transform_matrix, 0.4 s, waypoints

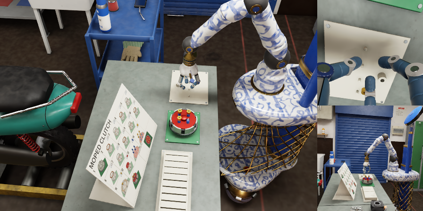R 440 -80 93, 0 0 -100, 84 -55 0, 31, tips 0 -23 147, 20 12 147, -20 12 147. Base. Camera 735 972 1212, -9 -64 -76, -99 15 -1
matrix: 0.547 0.837 -0.003 0.440 0.837 -0.547 0.002 -0.080 0.000 -0.004 -1.000 0.093; gripper: 0.031; thumb: 0.000 -0.023 0.147; index: 0.020 0.012 0.147; middle: -0.020 0.012 0.147
base: 0.000 0.000 0.000

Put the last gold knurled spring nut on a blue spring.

matrix: -0.285 0.959 -0.006 0.425 0.959 0.285 0.001 -0.159 0.002 -0.005 -1.000 0.072; index: 0.020 0.011 0.146
